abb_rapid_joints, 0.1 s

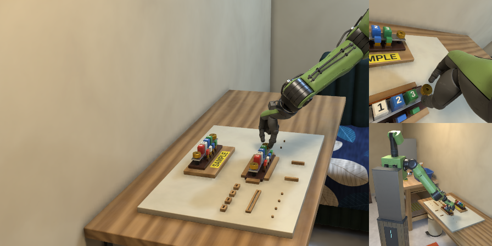R joints -27 44 99 -79 118, 269 -511 898, 11 -6 -99, -13 -99 5, 19, tips 15 23 124, 15 71 125, 6 43 74, -10 40 66. Torso joints 886. Base. Camera 1132 647 1491, -42 -84 -34, -89 46 -5
MoveAbsJ [-26.6,43.6,99.1,-78.7,117.8], vmax, fine, tool0;
g_MoveTo 18.6;
Set_thumb [15.5,23.4,124.1];
Set_index [15.3,71.1,125.4];
Set_middle [6.3,42.9,73.5];
Set_ring [-9.9,40.2,65.6];
Set_torso [885.8];
Set_base [0.0,0.0,0.0];

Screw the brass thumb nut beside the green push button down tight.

MoveAbsJ [-28.3,46.0,103.2,-81.8,118.8], vmax, fine, tool0;
g_MoveTo 18.3;
Set_thumb [15.3,23.4,124.1];
Set_index [15.1,71.4,124.7];
Set_middle [6.0,43.2,74.6];
Set_ring [-9.9,40.2,65.8];
Set_base [0.1,0.0,0.0];
